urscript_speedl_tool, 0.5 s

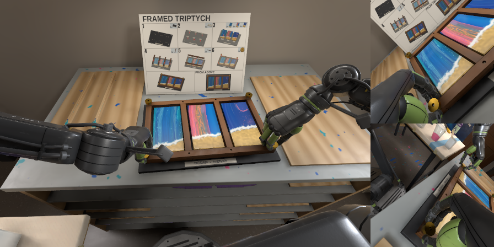R 270 442 290, 1 100 -1, -96 1 -27, 19, tips 15 29 124, 24 63 125, 6 63 125, -10 40 65, -21 39 59. L -118 442 253, -1 100 0, -8 0 -100, 18, tips 16 -31 124, 23 -63 125, 6 -64 125, -10 -40 63, -21 -39 56. Base. Head -16 50. Camera 495, 0 77 64, 100 0 0

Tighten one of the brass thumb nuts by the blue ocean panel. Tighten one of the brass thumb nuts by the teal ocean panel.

speedl(in_tool([0.001, -0.002, -0.002, -0.01, 0.00, 1.27]), a=5) # right
rq_move(245) # right
set_thumb([-0.001, 0.001, -0.001]) # right
set_index([-0.001, -0.003, 0.000]) # right
set_middle([0.000, 0.000, 0.000]) # right
set_ring([0.000, 0.000, -0.008]) # right
set_little([0.002, 0.002, -0.005]) # right
speedl(in_tool([-0.001, 0.002, 0.001, -0.01, 0.00, 1.27]), a=5) # left
rq_move(247) # left
set_thumb([-0.002, 0.001, 0.000]) # left
set_index([0.000, 0.000, 0.000]) # left
set_middle([0.000, 0.000, 0.000]) # left
set_ring([0.000, -0.001, -0.008]) # left
set_little([-0.002, -0.002, -0.005]) # left
set_base([0.000, 0.000, 0.000])
set_head([0.00, 0.00])
